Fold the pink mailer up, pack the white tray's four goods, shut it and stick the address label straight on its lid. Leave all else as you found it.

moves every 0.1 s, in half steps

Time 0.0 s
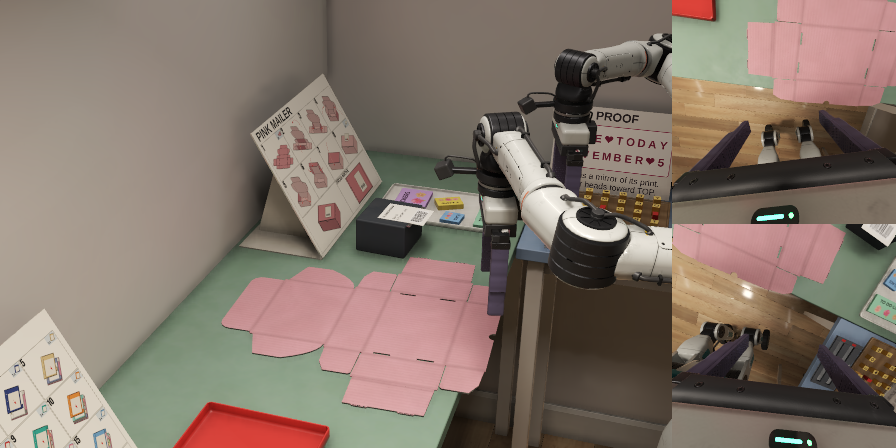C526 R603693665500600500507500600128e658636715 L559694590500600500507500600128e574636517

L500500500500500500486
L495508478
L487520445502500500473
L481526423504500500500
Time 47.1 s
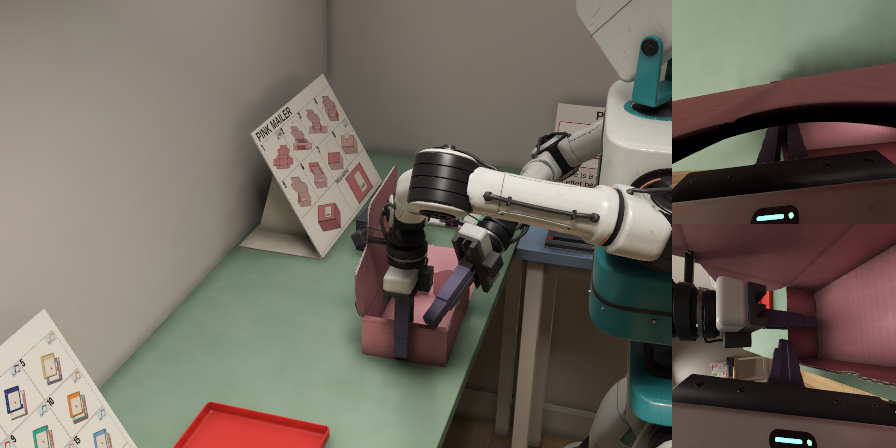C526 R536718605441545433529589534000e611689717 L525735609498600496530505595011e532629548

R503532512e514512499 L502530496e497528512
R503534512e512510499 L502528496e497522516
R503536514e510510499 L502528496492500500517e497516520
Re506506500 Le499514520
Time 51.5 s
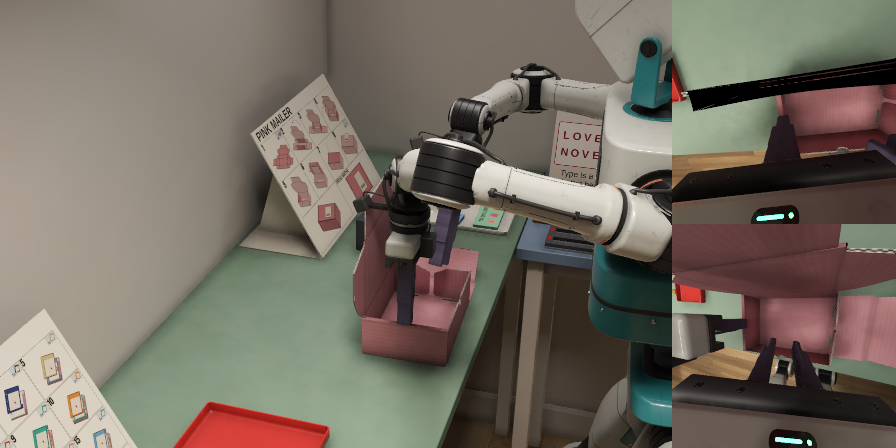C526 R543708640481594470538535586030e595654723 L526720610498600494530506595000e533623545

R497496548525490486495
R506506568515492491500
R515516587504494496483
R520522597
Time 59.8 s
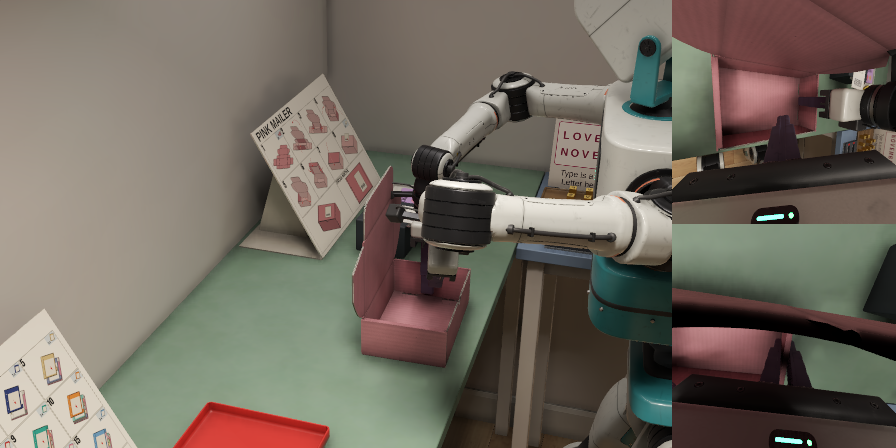C526 R541734661501600506530494595011e587655716 L541713632499582557508443582000e535629524

L526496536532488498500
L526494538534490496500
L522496539534490496500
L520496539534490498500
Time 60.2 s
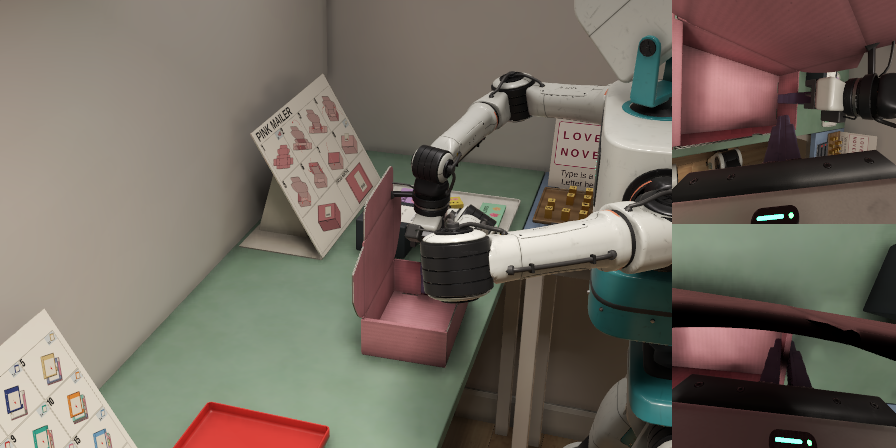C526 R541734661501600506530494595011e587655716 L547712640496566575500425566000e535646519

L516496539534488498500
L513498543534488498500
L508508562522492501500e512590531
L505518578510498501500e494556568
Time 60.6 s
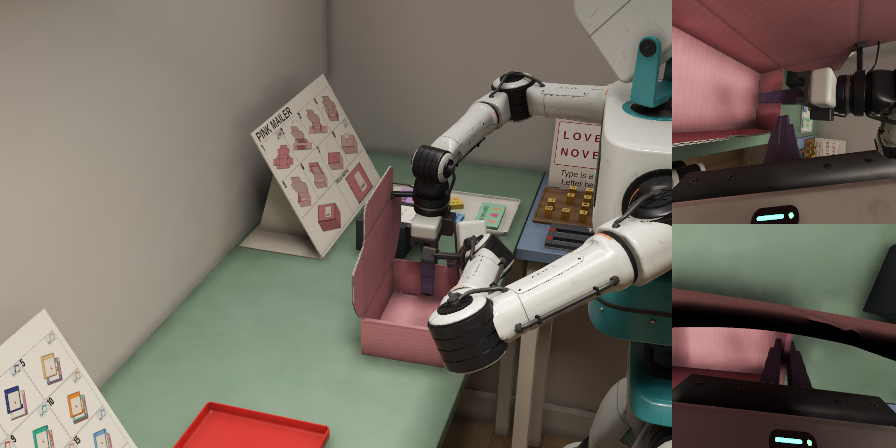C526 R541734661501600506530494595011e587655716 L551712651490548587495412548000e538669520

R502510502 L501526556e495534552
R502514502 L501532518
R502516502 L500528498
R502520502 L498522496
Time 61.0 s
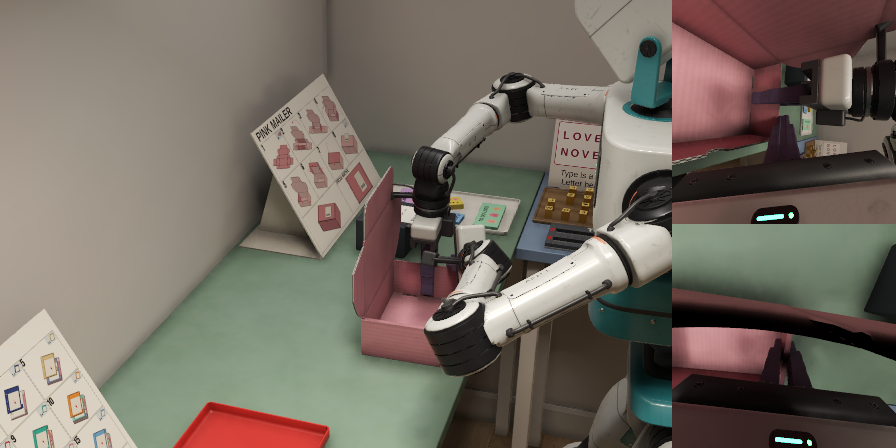C526 R541735661501600505530495595011e587656716 L551717658490547588495412546000e539675527

R502526502 L496522496
R502528502 L496528494
R504530502 L496532492
R504530502 L495534490
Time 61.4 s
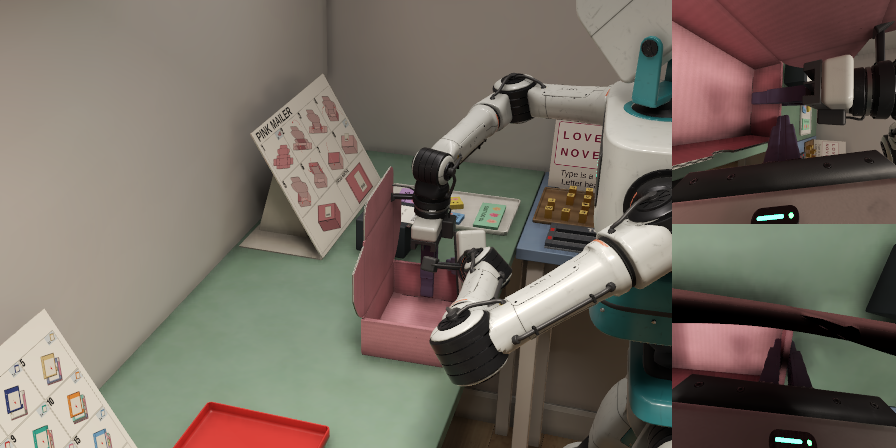C526 R541736661500600505530495595012e587657716 L551718658490544589496410544000e540678525

R504528502 L493536490
R504528502506500494517 L493538488
L493538488
hold
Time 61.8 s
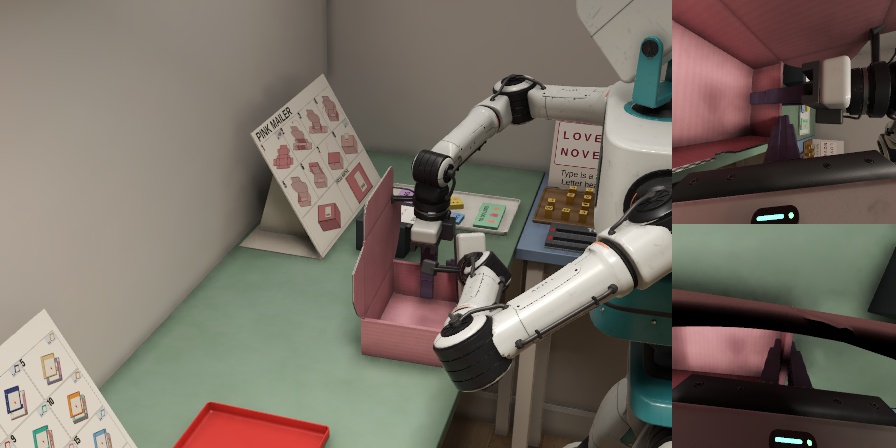C526 R541737661500600505530495595011e587657716 L551719658491542590496409542000e541679524

hold
hold
hold
R498512494
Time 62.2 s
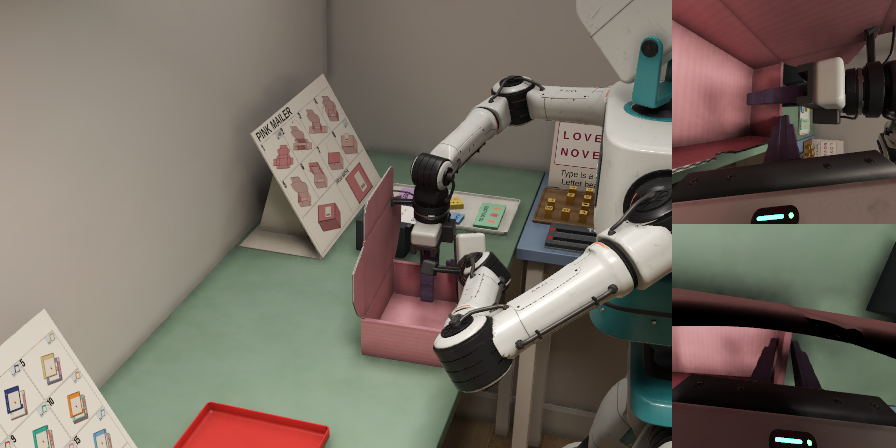C526 R542738662502600507530492595027e586657715 L551719658491542590496409542000e541679524

R498492494 L496524492
R498466494 L496512496
R498446496 L496510496
R500438500500500500488 L496510496
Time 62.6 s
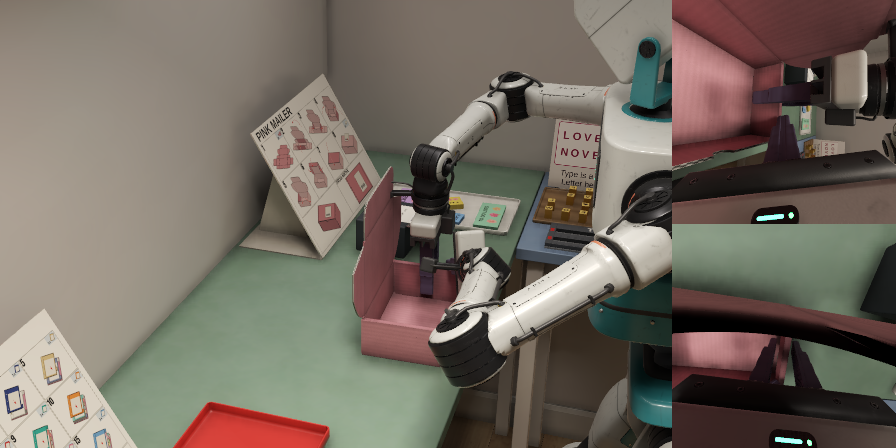C526 R541731661503600507530492595029e586654715 L551718658491545589495411544000e540677525

R498430496498500502500
R498426492494500502500
R500452494
R500484498
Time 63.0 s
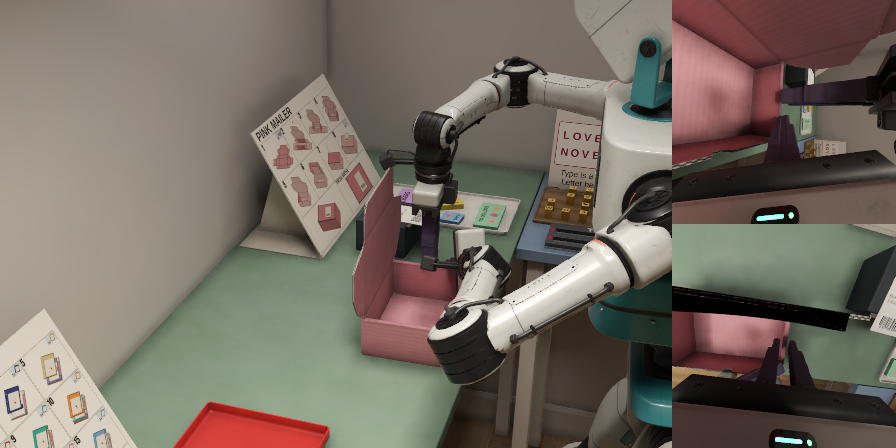C526 R541717660501600505530495595017e586648716 L551718658491545589495411545000e540677526

hold
R498502500500500498484
hold
R500504500
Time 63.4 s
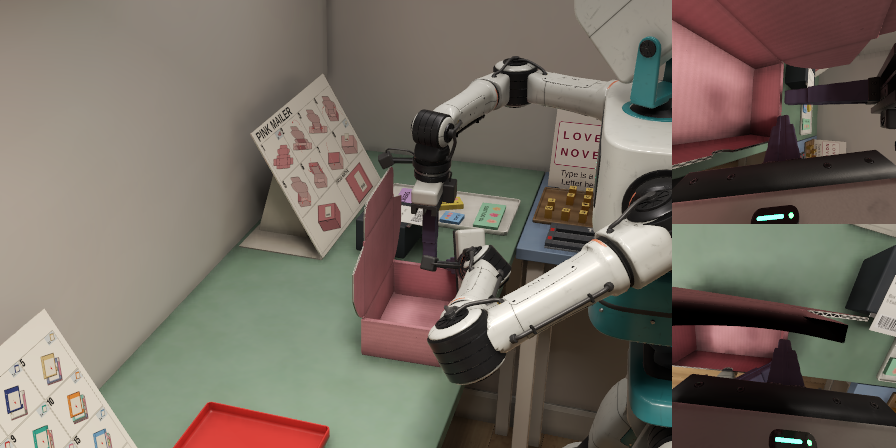C526 R541717660502600505530495595000e586648716 L551718658491545589495411545000e540677526

R500510498
R498520496
R498524496 L496500496
R498526498 L496490496e490480503
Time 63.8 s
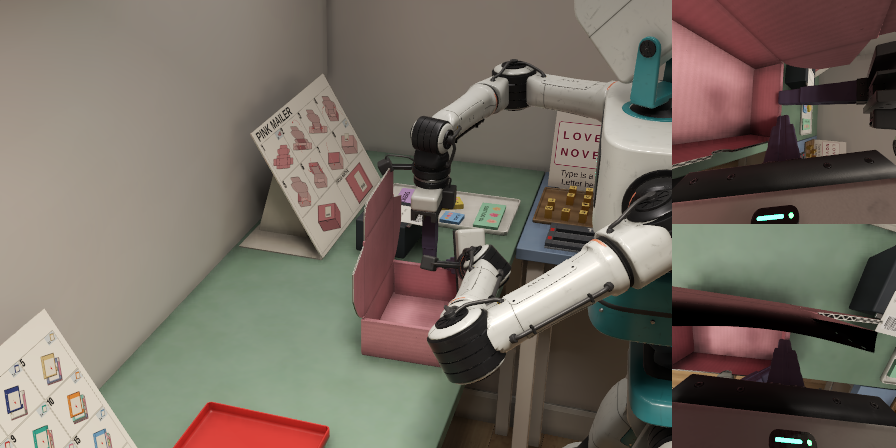C526 R541720660502600505530495595000e586650716 L551718657491546588495411546000e540676526

R498526498 L498490496e492482502
R498536496
R498538496
hold
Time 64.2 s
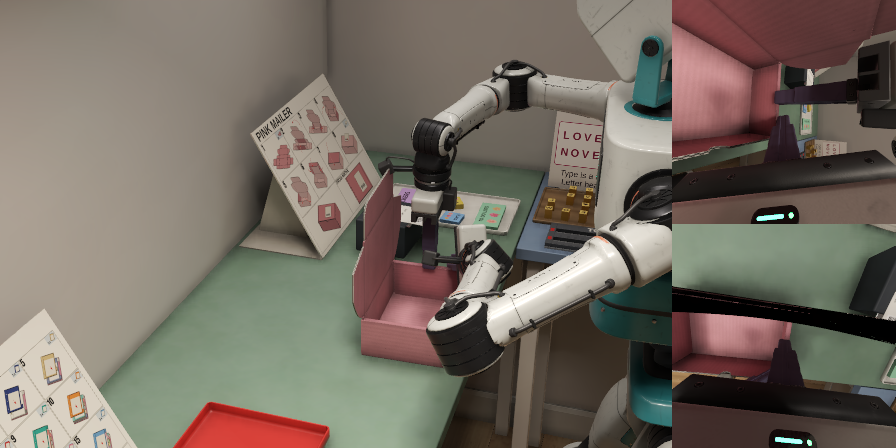C526 R541721660501600506530494595000e585650715 L552716657490547588495412547000e539674526

R498530498
R498520500
R498516500
hold
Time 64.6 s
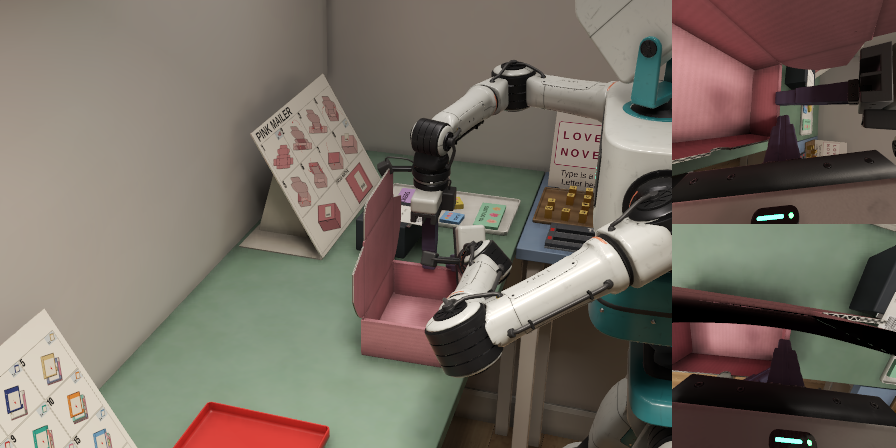C526 R541721660502600506530494595000e585650715 L551717657490547588495412547000e539674526

hold
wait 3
L496502502
hold
hold
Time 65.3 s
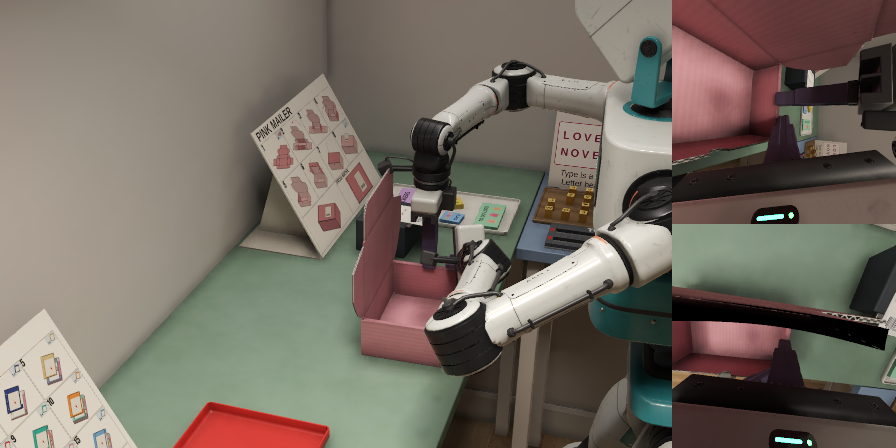C526 R541721660502600505530494595000e585650715 L551717657490547588495412547000e538674526

hold
R498494500 L498490498
R500476506498502500511e504480506 L500478492500498500500
R510474535498516502500 L500474464496500500500
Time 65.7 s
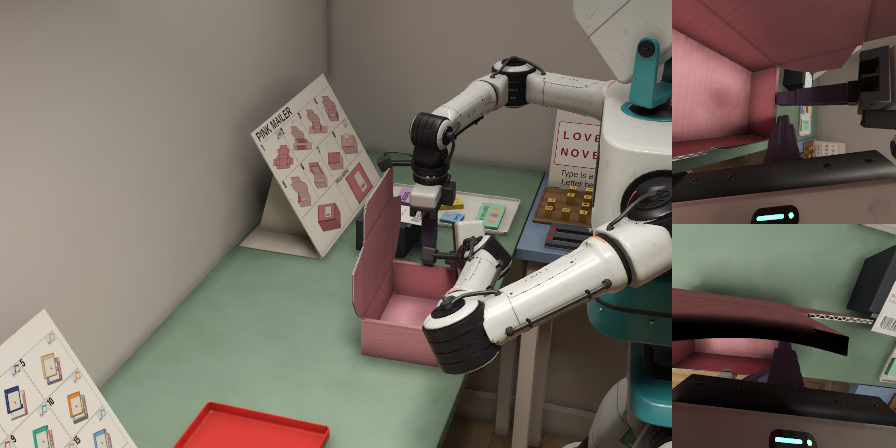C526 R541717661502600505532495595000e586648716 L551714655490547588495412547000e538673525

R522486569498530502522 L500478438492502500500
R525494585498536500500 L497488442482506501500e488418467
R527498587500536500524 L493496454472510502500e476388495
R527498587500536500500 L488500461468512502500
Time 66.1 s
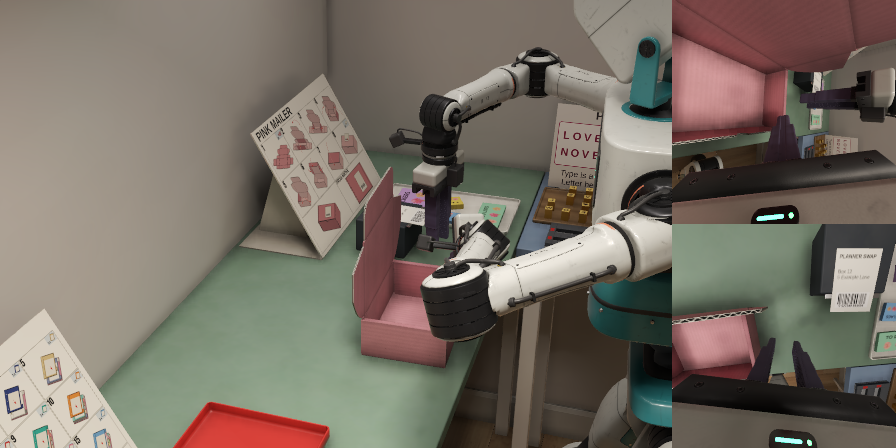C526 R547716679502600503556496583032e599647727 L549711643493560580499420560000e536656518

R525496587500538500511 L484500463468512502510
R521496587500538500500 L480498463468510502507
R515496587500536500511 L478496465468510502510
R503496588500536500500 L476496465468510502500
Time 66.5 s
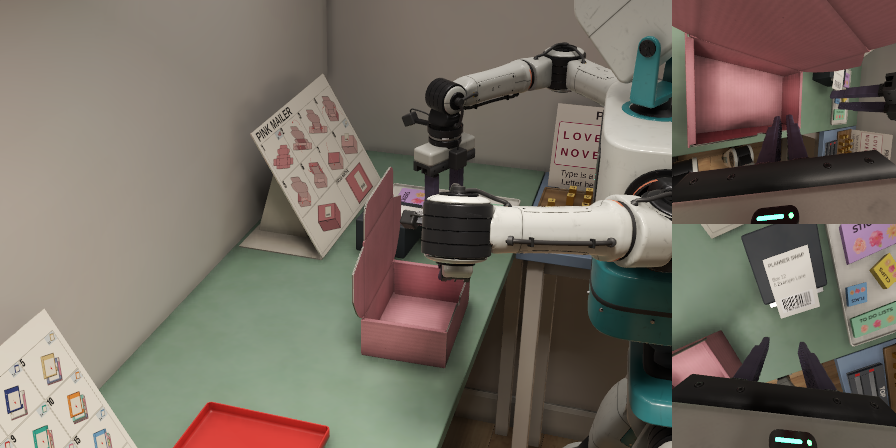C526 R551715699502600502578497563054e614646734 L545710635498577564506436577006e534632523

R493496589500538500511 L474496466466510502507e510418535
R487494589500538500500 L474496468468512502500e510438533
R485494589500536502511 L476496467468512502506e506464526
R483494587500536502500 L478496465468510502500
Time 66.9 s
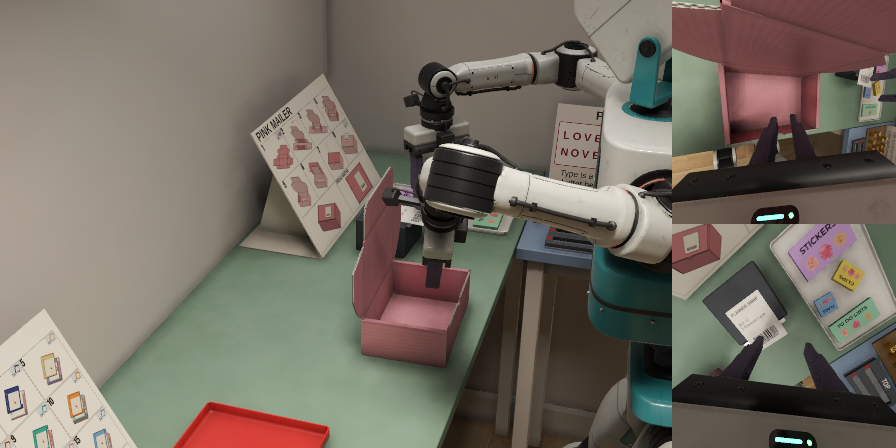C526 R549714719502600500592498538076e620646736 L539709628500590543514457589023e536618529

R481496587502536502507 L476494465468510502507
R481502587502536502500 L474494466468512502500
R483506587500536502500 L476492467470512502500
R483512587500536502500 L480474475480514501500
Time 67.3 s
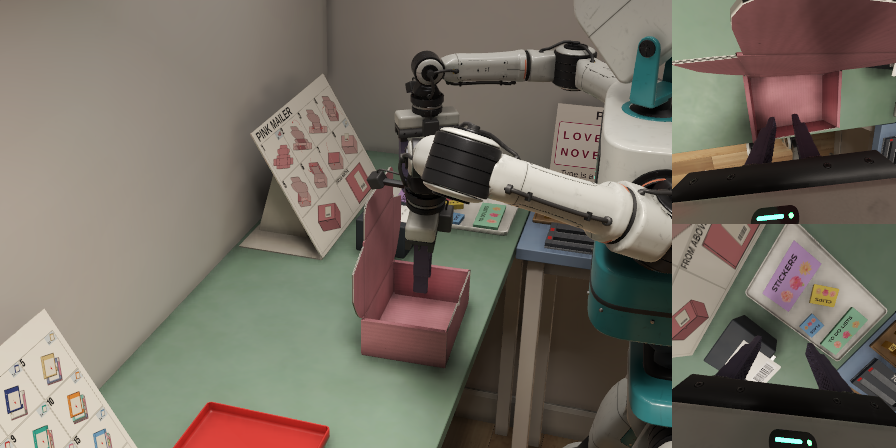C526 R545714738501600499599499511083e620646736 L533707621502597522523478595030e537616535

R483518587502538502500 L485460481490520501500
R481522585502538502500 L485466483494526500500
R481524585502536502500 L483478483494530502500e502496498
R481526585502536502500 L483486483492534502500
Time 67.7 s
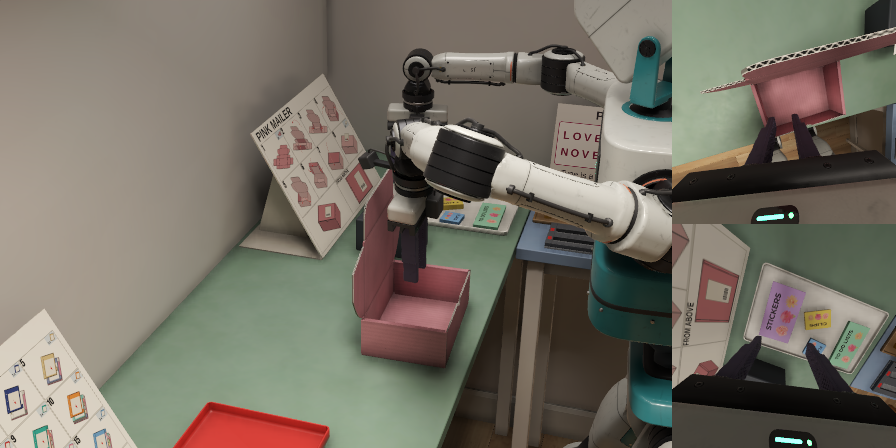C526 R542719757501600499598499482083e614648734 L530700617505599516543483589030e537614534

R483524579502534502500 L483486481492534500500
R489514549502520500500 L481486481492534500500
L481486479494534500503
R498500502 L483488481494534500500
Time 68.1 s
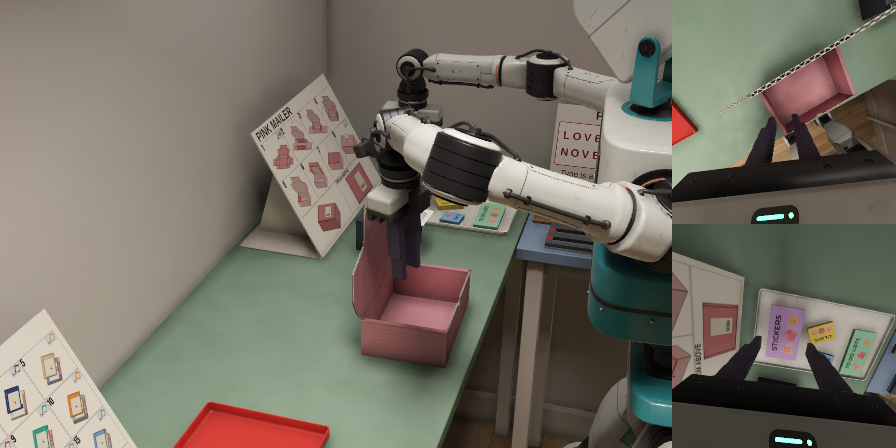C526 R540721766501600499595499470083e605649730 L526696613508599510565488575030e537616534

R500500500502500502500 L481488479492534502500
L481486481492534502500e501494510
L481486481492534502500
L481486481492534502500
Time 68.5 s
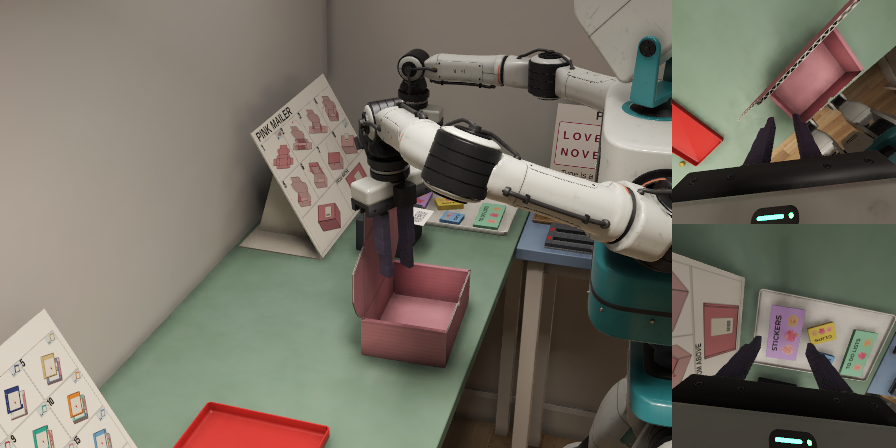C526 R540721766500600500595500470083e606649731 L521693608508600502582493556033e536615535

L481488481492534500500
L481488481492534500500
L479486481494532500500
L479486479494532502500
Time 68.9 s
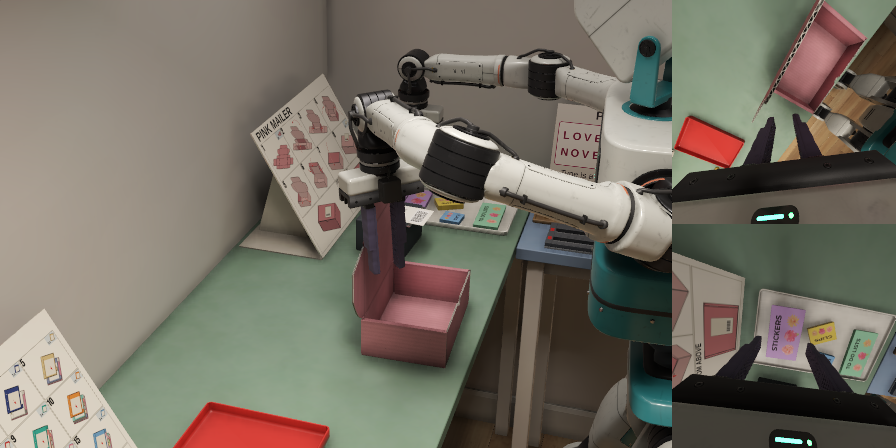C526 R540722766500600500595500470083e606649731 L517690604507600495594495534033e536616537

L479486479492534502500e502492506
L481486481492534500500e503490510
L479486481492534500500
L479486481492534502500
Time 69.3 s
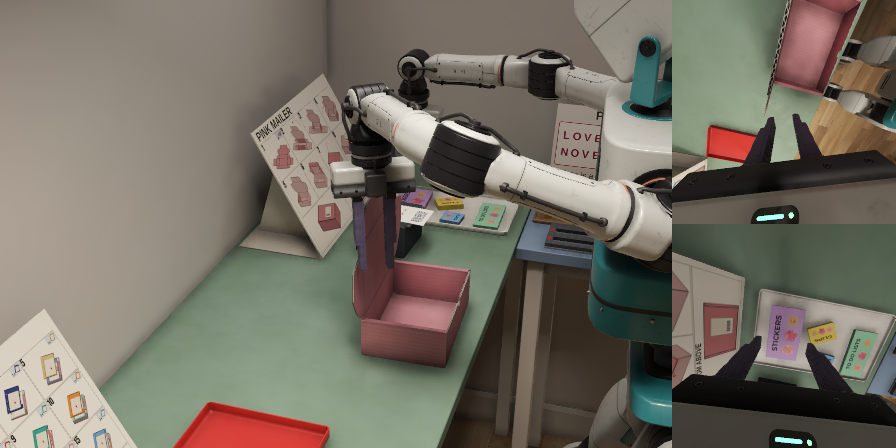C526 R540722766500600500595500470083e606649731 L512687600504599487600497508033e536615538

L479486481492534502500
L481486481492534502500
L479486481492534500500
L479486481494534500500
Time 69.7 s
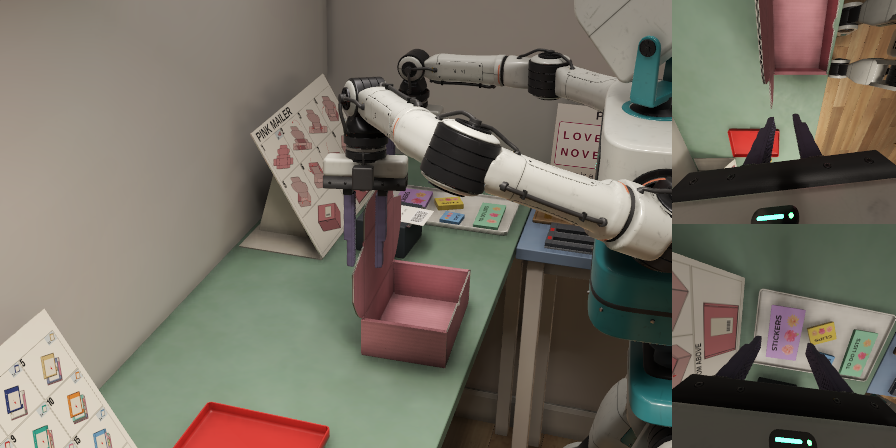C526 R540722766500600500595500470083e606649731 L508684596499598482598498482033e536614538

L479488483494532500500
L487492489496518502500
L496498496498506502500
hold
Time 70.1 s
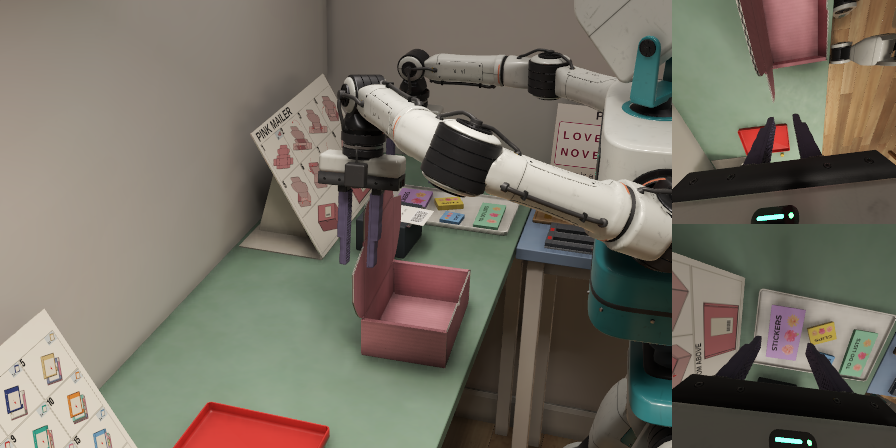C526 R540722766500600500595500470083e606649731 L505683594495598480595498470033e537614538

hold
hold
L502500500
R502500500
L502498500
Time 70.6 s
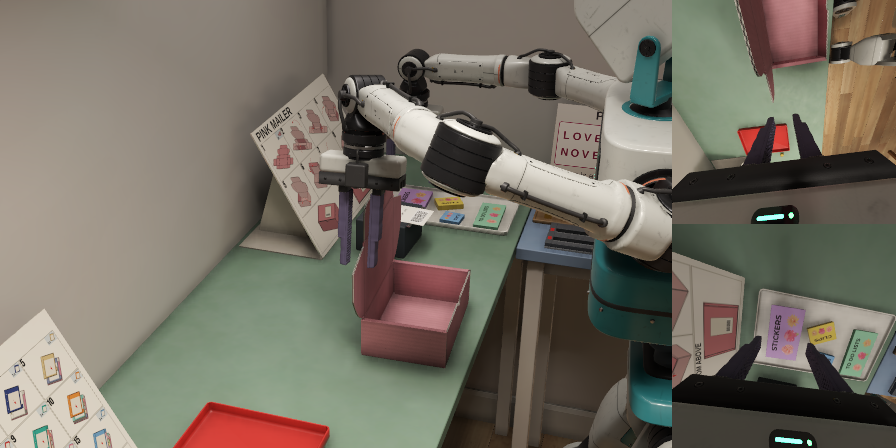C526 R540721766500600500595500470083e607649731 L506683594495598480595498470033e537614538

hold
R500500500
hold
R500506500
R500538504
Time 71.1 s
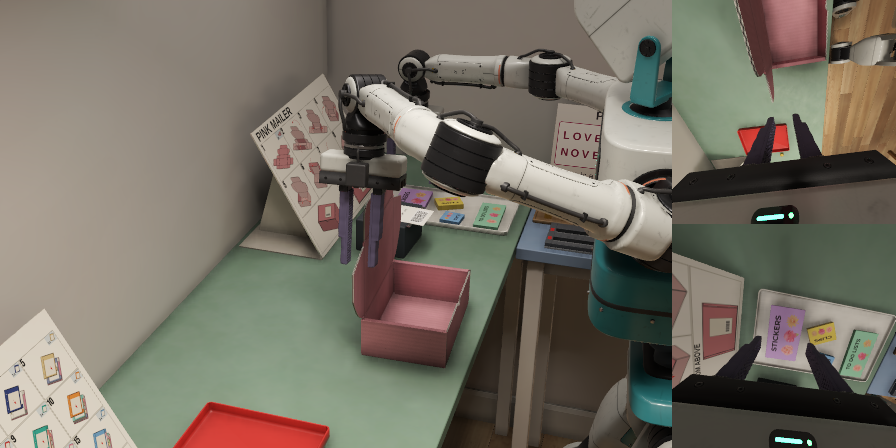C526 R540723766500600500595500470083e607650731 L506682594495598480595498470033e537614538

R498570506
R498574504500502500500
R500558500500502500497
R502530500
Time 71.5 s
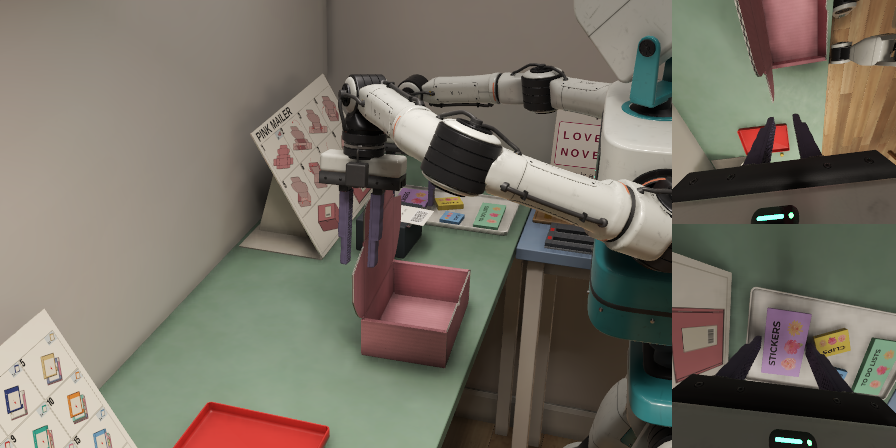C526 R541737767500600500595500469083e604656728 L506683594495598480595498470033e537614538

R502508500502500500496
R502500500
R502500500500500500500
hold
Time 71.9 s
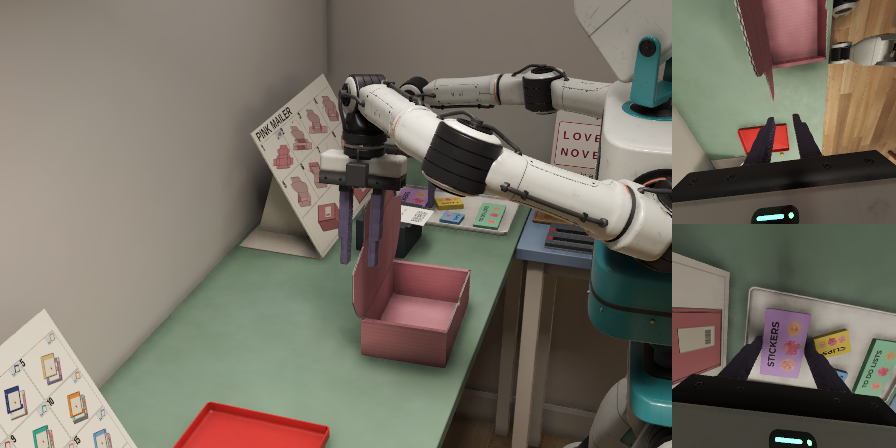C526 R541737767500600500595500469079e604656729 L506683594495598480595498470033e537614538

R500500500500500500497
R500500500500500500496
R500500500500500500497
hold
R500492498
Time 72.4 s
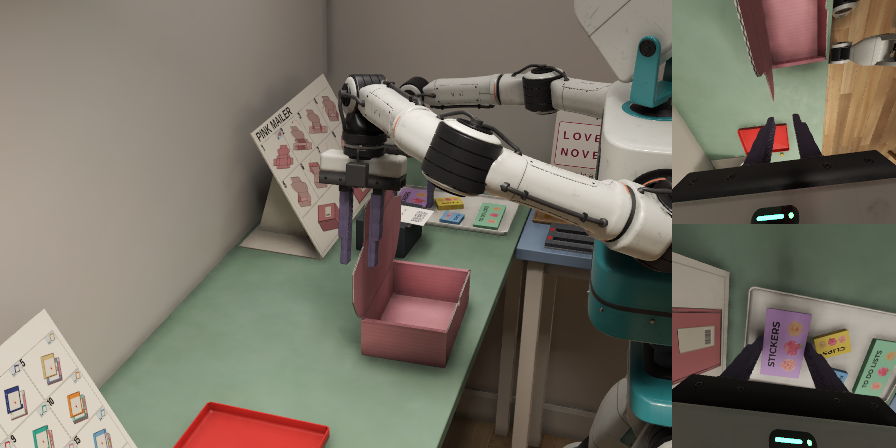C526 R541737767500600500595500469075e604656729 L506683594495598480595498470033e537614538

R501456490
R505416480
R510404459e546454525
R512414437e547458523
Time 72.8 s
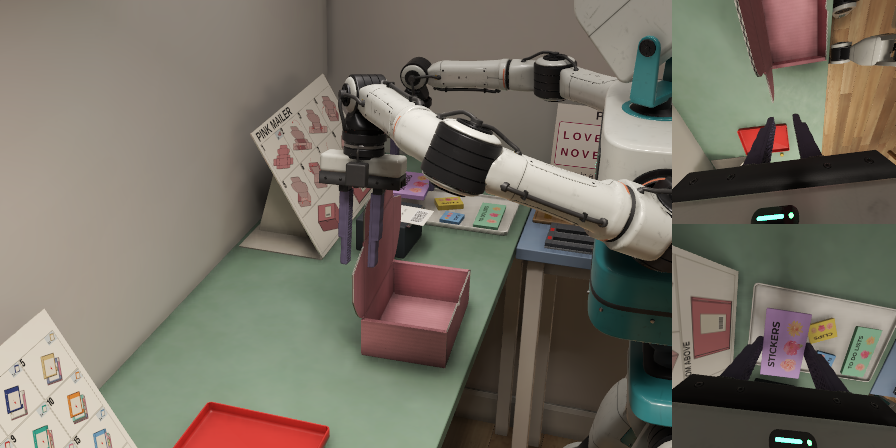C526 R542723762500600501595500469075e611649733 L506682594495598480595498470033e537614538

R515438419 Le502494502
R518460405
R518480397 L500500500
R520496395
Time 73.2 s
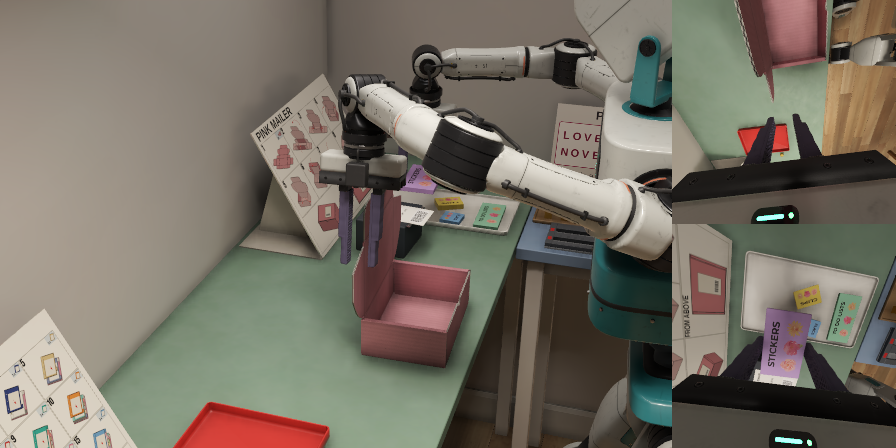C526 R545713742500600501595501469075e620645736 L506683594495598480595498470033e537613538

R520502393498498498500
R519504391
R519504391
R518504393
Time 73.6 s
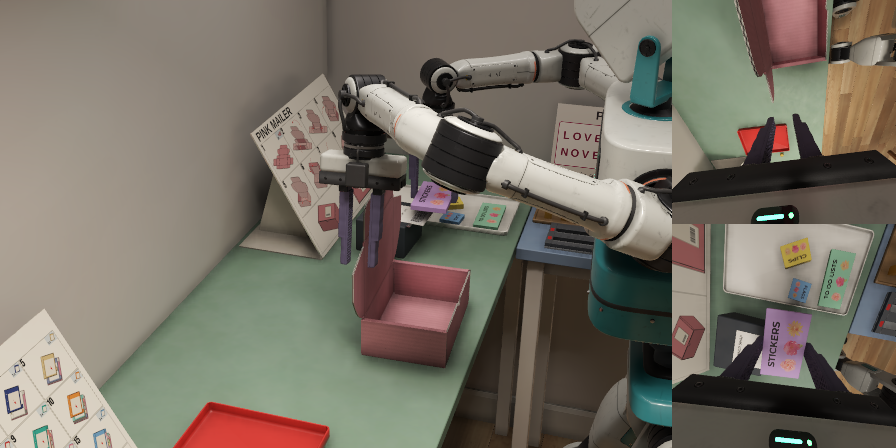C526 R549713718500600501595500470075e622646736 L506683594495598480595498470033e537613538

R513502391498500500500
R507502391e465498490
R497504392e449494483
R488502393e432500472
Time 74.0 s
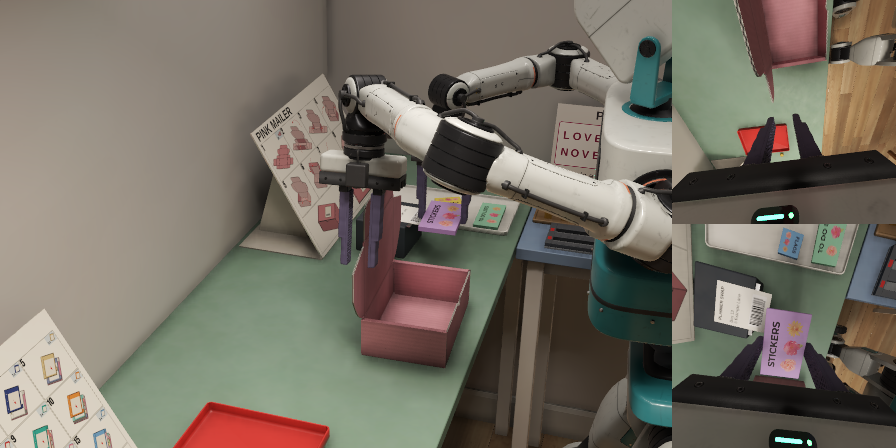C526 R550714694500600501595500470075e614646734 L506683594495598480595498470033e537614538

R480502393e424504465
R472504396
R470504398
R470502396
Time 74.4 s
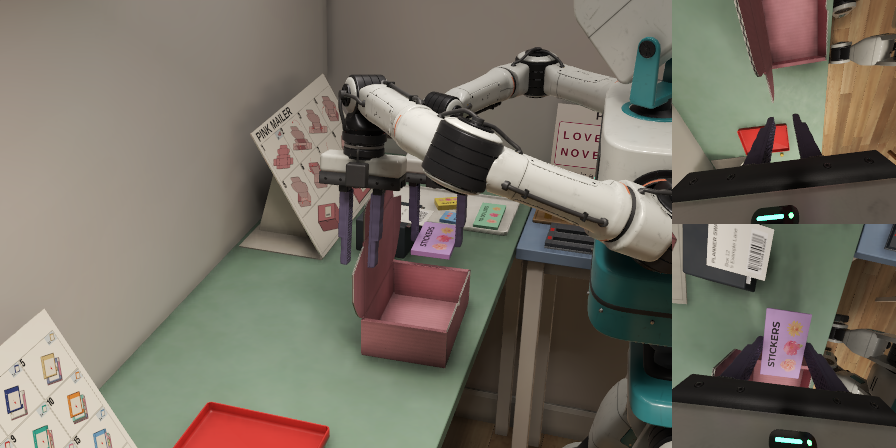C526 R545715671500600500595500470075e596647725 L506683594495598480595498470033e537614538

R470502396
R470502396
R470502398
R468502398500498502500
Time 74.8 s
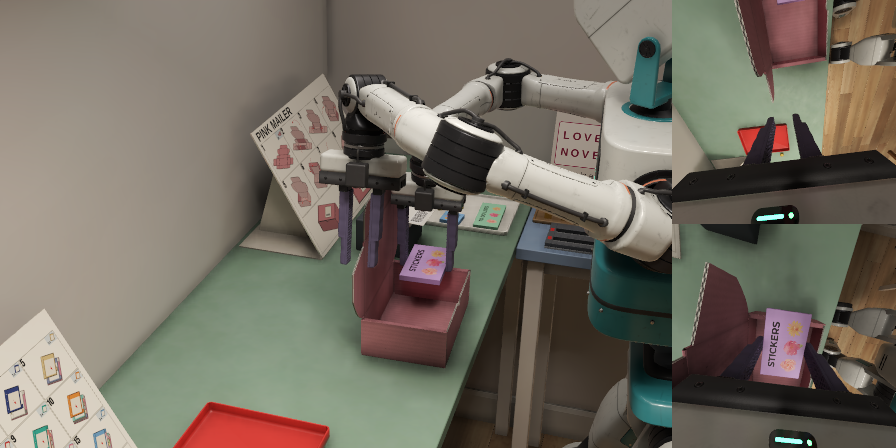C526 R538715648501600500595499470075e580648709 L506683594495598480595498470033e537614538

R468502396
R472502404
R484502441
R495500482
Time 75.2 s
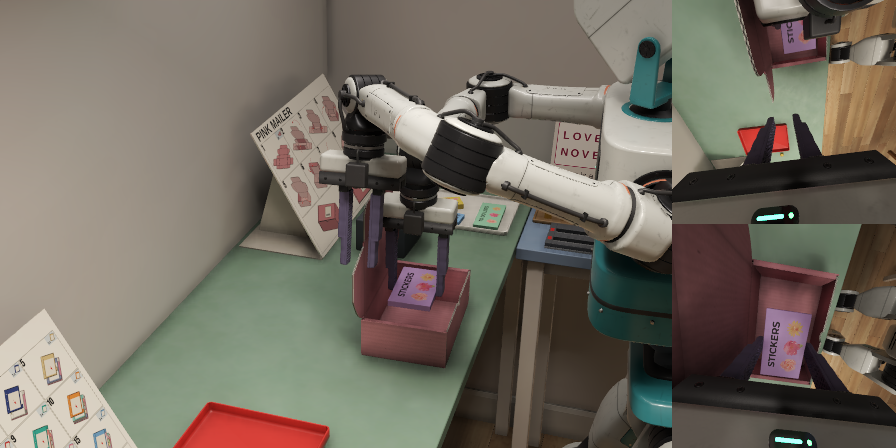C526 R532716628500600501596500471075e570648693 L506683593495598480595498470033e537614538

hold
R498500502498500500500
hold
hold
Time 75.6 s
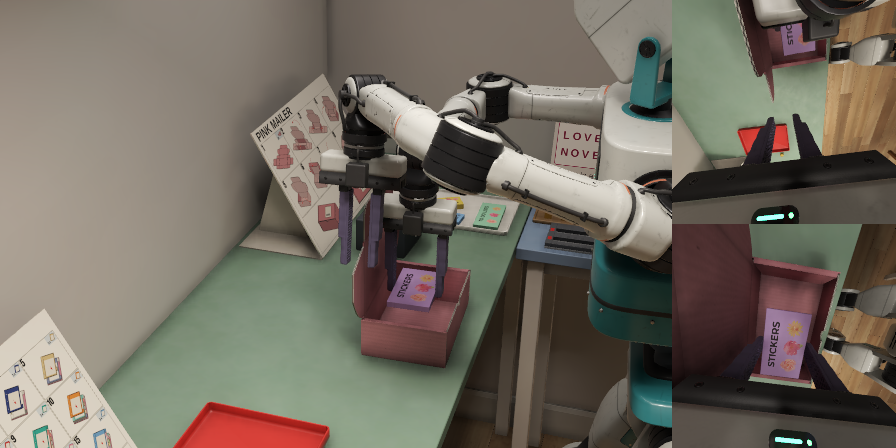C526 R532716628500600500596500471075e570648693 L506683594495598480595498470033e537614538

R500534502
R500572502
R500586502
R500580500
